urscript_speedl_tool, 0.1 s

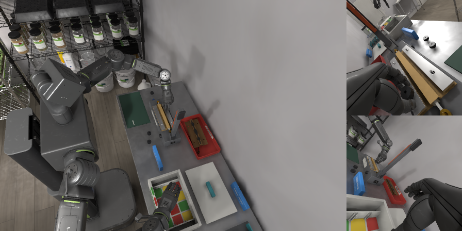R 42 937 267, 17 89 42, 34 -45 83, 81, tips 13 -11 103, 18 89 104, 3 89 105, -11 90 102, -24 88 86. L 23 1045 849, -1 100 1, -28 -2 96, 26, tips 14 -21 105, 21 -60 106, 5 -60 105, -9 -35 47, -18 -34 44. Base. Camera 1978, 5 80 59, 100 -7 0

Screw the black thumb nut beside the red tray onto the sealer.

speedl(in_tool([0.000, 0.000, 0.000, 0.00, 0.00, 0.00]), a=5) # right
rq_move(0) # right
set_thumb([0.000, 0.000, 0.000]) # right
set_index([0.000, 0.000, 0.000]) # right
set_middle([0.000, 0.000, 0.000]) # right
set_ring([0.000, 0.000, 0.000]) # right
set_little([0.000, 0.000, 0.000]) # right
speedl(in_tool([0.006, 0.005, -0.002, 0.01, -0.01, -1.65]), a=5) # left
rq_move(154) # left
set_thumb([0.000, 0.000, 0.000]) # left
set_index([0.000, 0.000, 0.000]) # left
set_middle([0.000, 0.022, 0.000]) # left
set_ring([0.000, 0.000, 0.000]) # left
set_little([0.009, 0.013, 0.005]) # left
set_base([0.000, 0.000, 0.00])
